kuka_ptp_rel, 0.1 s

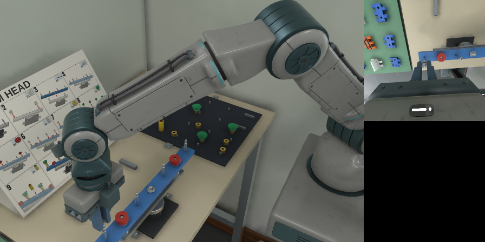R joints -60 42 -16 78 12 61 42, 446 465 156, 0 0 -100, 0 -100 0, 12. Torso joints 566. Base. Camera 97 761 738, 40 -69 -60, -86 -51 2

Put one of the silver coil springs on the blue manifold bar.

PTP_REL {A1 -0.01, A2 0.22, A3 0.05, A4 0.00, A5 0.04, A6 -0.22, A7 0.03}
GRIP(0.0)
